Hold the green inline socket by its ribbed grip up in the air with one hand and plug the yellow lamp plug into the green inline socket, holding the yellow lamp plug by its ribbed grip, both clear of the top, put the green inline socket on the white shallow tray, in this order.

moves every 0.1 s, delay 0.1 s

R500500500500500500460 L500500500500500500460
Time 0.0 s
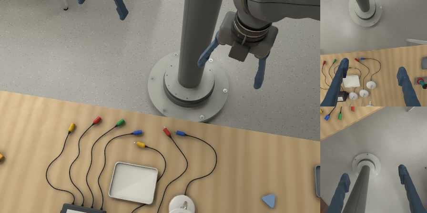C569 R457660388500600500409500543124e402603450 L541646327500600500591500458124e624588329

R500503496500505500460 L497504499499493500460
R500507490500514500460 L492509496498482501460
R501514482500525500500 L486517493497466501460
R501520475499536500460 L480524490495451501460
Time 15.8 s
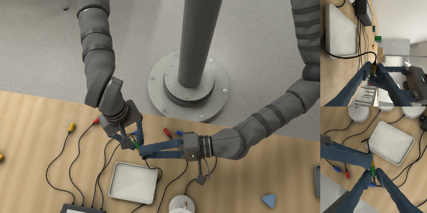C569 R481704298520596478413506450012e456642395 L485701290402516494483403517012e616679343

hold
L500500499
L500500501499499500528
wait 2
L500500500500500500500
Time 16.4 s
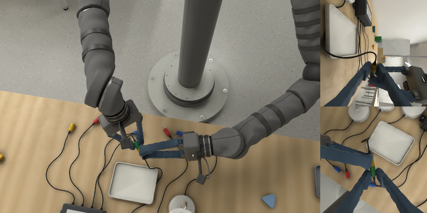C569 R481704298520595478414506450012e456642395 L485701290402516493483403518012e616679343

hold
hold
L501500500
L511498497
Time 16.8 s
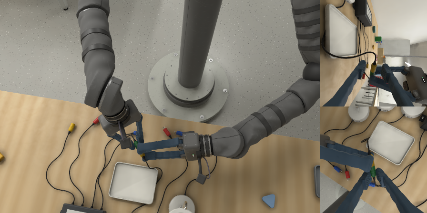C569 R480704298520596478413506450012e456642395 L485701290402516493483403518040e616679343

L524495494501500500500
L539490491505498497500
R500500499 L547485491510495494500
R499500496498496503500 L546482492515491489500
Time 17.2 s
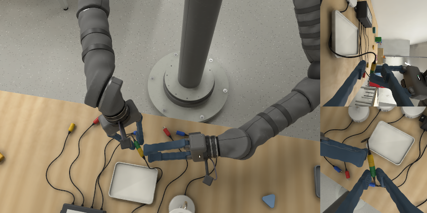C569 R481704298520596478413506450012e456642395 L491700289402517493482403516040e621676344

R497500492496491507500 L542481492519489486500
R494500486493485513500 L539481492522487485500
R492501482491481517500 L539481492523487485500
R491501480489478520500e506492496 L539482492523486484500
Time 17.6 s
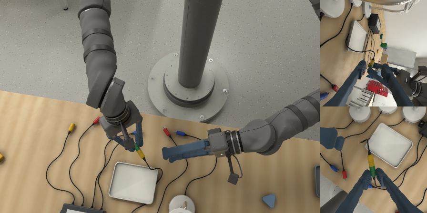C569 R480704296516596476418499443012e458641394 L505693287406532487468405495040e635655339

R491500479489477521500e503493497 L539482492523486484500
R490499478488476521500 L537483492522486485500
R491500478488476520500 L535484493520488486500
R491500477488476520500 L528487494517490488500
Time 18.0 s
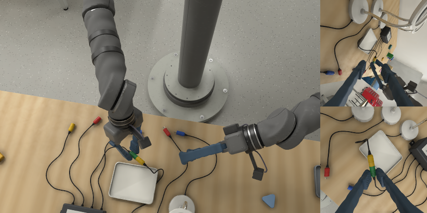C569 R477704289501594466438474426012e460639393 L518687284416551484456417465040e643635337

R491500477489476521500 L522489496513492491500
R492499477489476521500 L513494498508495494500
R493500478489477520500e496501502
R493506480489479518500e495504503 L501499500
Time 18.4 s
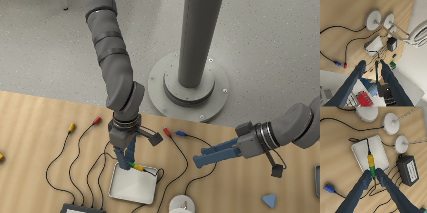C569 R474704281491588453469453418012e460639393 L526684283424563485452429448040e645629338

R493512483491481516500
R496519489494487511500
R497522494
R499517498 L500500500
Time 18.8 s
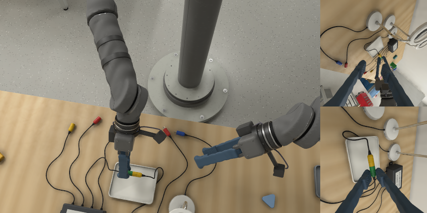C569 R472707276487580442497441419012e460641394 L527683283425564485452431447040e645629338

hold
R500503500
hold
hold
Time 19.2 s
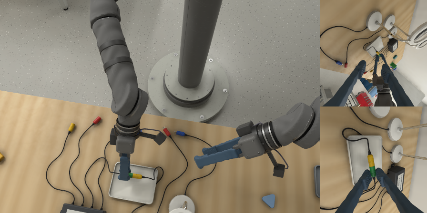C569 R472711275487579440500440420012e462644394 L527683283424564485452430447040e645629338

R500503500
R500505500
R500510500
R500512500
R500514500
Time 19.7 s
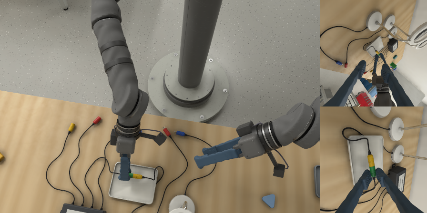C569 R472713275487579440499440420012e463645394 L527683283424564485452430447040e645629338

R500514500
R500513500
R500509500
R500505500
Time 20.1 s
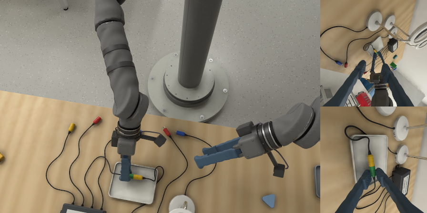C569 R472718275487579440499440420012e465647394 L527683283424564485452430447040e645629338

hold
hold
hold
R500499500500500500516
R500496501
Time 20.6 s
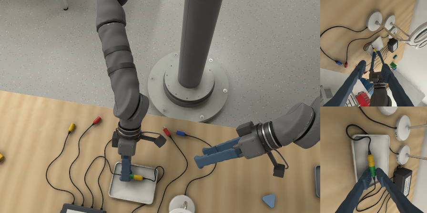C569 R472719275487579440499440420012e466648394 L527683283424564485452430447040e645629338

R501490505
R502484510
R502475518
R501467525
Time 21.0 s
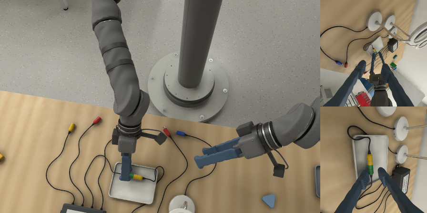C569 R472715277487579440499440420028e462647395 L527683283424564485452430447040e645629338

R498463532
R494462536
R491463539
R489465539
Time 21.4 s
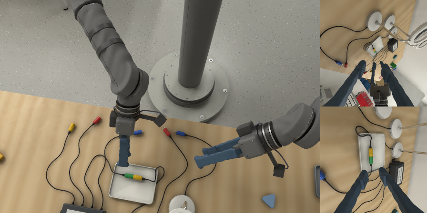C569 R471704287487579440500439421028e445641400 L527683283424564485452430447040e645629338

R489468537
R489471534
R491476528
R493480522
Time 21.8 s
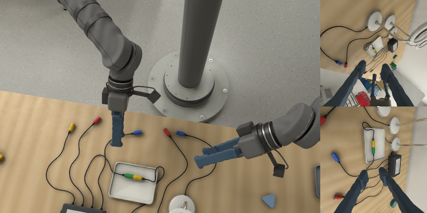C569 R467693299487579440500439421028e432634407 L527683283424564485452430447040e645629338

R496488513
hold
R499498502
hold
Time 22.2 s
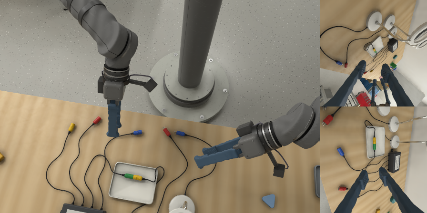C569 R466689304487579440499440420028e426630411 L527683283424564485452430447040e645629338

hold
hold
hold
hold
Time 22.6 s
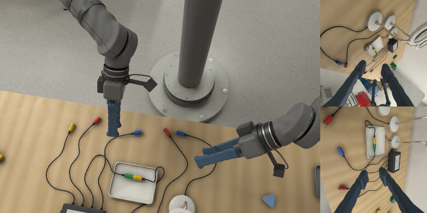C569 R466689304487579440499440420028e426630411 L527683283424564485452430447040e645629338

hold
hold
hold
hold
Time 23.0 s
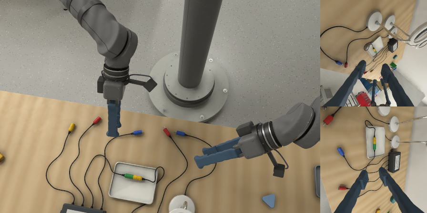C569 R466689304487579440499440420028e426630411 L527683283424564485452430447040e645629338

hold
hold
hold
hold
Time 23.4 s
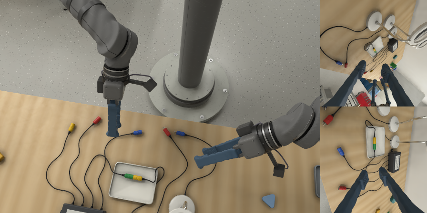C569 R466689304487579440499440420028e426630411 L527683283424564485452430447040e645629338

hold
hold
hold
hold
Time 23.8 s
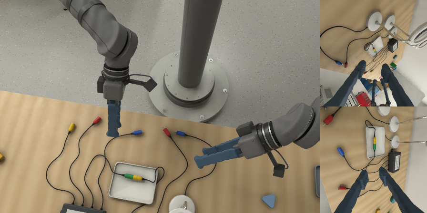C569 R466689304487579440499440420028e426630411 L527683283424564485452430447040e645629338

done
